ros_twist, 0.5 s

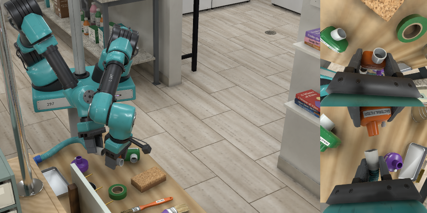R 692 -27 72, 47 4 -88, 65 -70 31, 27. L 781 33 77, -16 -14 -98, 72 -69 -2, 55. Camera 2084 -153 1032, -84 22 -50, 26 97 0

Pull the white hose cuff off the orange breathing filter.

right_twist: {linear: {x: -0.010, y: 0.008, z: -0.057}, angular: {x: 0.20, y: 0.40, z: -0.08}}
right_gripper: {position: 0.001}
left_twist: {linear: {x: 0.005, y: -0.001, z: -0.076}, angular: {x: -0.10, y: 0.07, z: -0.04}}
left_gripper: {position: 0.045}
